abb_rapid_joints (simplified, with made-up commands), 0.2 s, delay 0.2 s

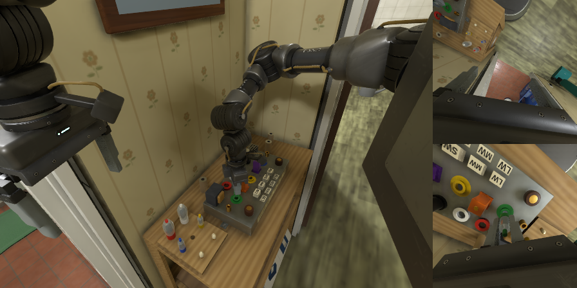R joints 79 44 -112 113 -65 -19 128, 414 -303 108, 0 0 -100, -47 88 0, 19. L joints 121 3 -111 78 -78 34 163, 559 62 453, 0 0 -100, 0 100 0, 110. Torso joints 875. Base. Camera 308 203 671, 26 -78 -58, -96 -28 -6
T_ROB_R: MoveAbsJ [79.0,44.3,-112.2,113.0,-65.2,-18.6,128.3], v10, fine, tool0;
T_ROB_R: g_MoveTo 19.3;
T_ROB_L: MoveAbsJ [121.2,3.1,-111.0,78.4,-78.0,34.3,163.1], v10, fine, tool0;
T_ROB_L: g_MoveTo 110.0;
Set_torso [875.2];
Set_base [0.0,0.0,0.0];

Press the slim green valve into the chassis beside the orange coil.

T_ROB_R: MoveAbsJ [78.0,44.1,-112.2,112.0,-64.4,-19.2,127.3], v20, fine, tool0;
T_ROB_R: g_MoveTo 0.0;
T_ROB_L: MoveAbsJ [121.2,3.1,-111.1,78.3,-78.0,34.4,163.0], v10, fine, tool0;
Set_base [-0.1,0.0,0.0];
